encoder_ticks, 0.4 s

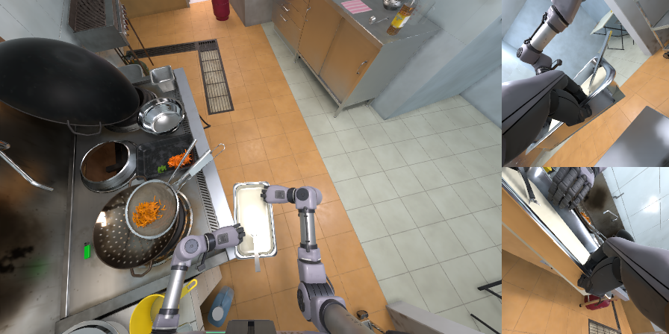R joints -1 -5 101 49 -86 -97, 413 -76 926, 30 29 -91, -9 96 27, 0, tips 15 38 124, 21 50 124, 5 51 125, -11 52 122, -30 54 108. L joints -30 5 105 -118 66 73, 240 60 926, 25 -26 -93, -9 95 -29, 0, tips 15 -45 123, 21 -56 125, 5 -58 125, -12 -60 121, -32 -64 109. Torso joints 628. Base. Head 0 66. Camera 219 0 1718, 41 0 -91, 0 -100 0
2032,1991,3201,2608,1071,942,0,15,38,124,21,50,124,5,51,125,-11,52,122,-30,54,108,1707,2100,3245,707,2802,2879,0,15,-45,123,21,-56,125,5,-58,125,-12,-60,121,-32,-64,109,628,0,0,2048,2048,2799

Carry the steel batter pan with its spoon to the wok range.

2032,1991,3205,2608,1072,948,0,21,72,106,20,36,117,5,41,120,-10,44,118,-32,54,108,1706,2102,3249,709,2799,2883,0,22,-74,107,19,-39,116,5,-49,120,-12,-57,119,-33,-61,109,628,-13,34,2155,2047,2799
